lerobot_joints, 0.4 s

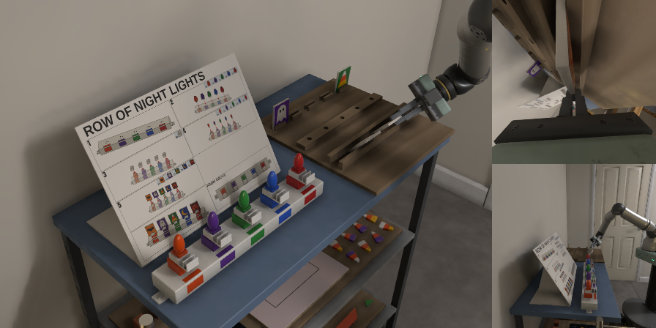R joints 12 56 -49 112 102 95 -18, 502 -254 922, 72 50 -49, -68 34 -65, 5. Torso joints 537. Base. Camera 493 1015 1703, 24 -76 -61, -95 -30 0
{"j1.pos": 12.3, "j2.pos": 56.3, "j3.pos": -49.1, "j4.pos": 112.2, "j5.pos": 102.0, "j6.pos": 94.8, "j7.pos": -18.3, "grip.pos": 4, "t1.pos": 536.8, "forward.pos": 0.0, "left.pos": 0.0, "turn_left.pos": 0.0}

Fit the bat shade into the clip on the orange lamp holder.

{"j1.pos": 7.8, "j2.pos": 51.1, "j3.pos": -52.9, "j4.pos": 114.9, "j5.pos": 99.2, "j6.pos": 94.5, "j7.pos": -14.3, "grip.pos": 0, "t1.pos": 536.8, "forward.pos": 0.1, "left.pos": 0.0, "turn_left.pos": 0.0}
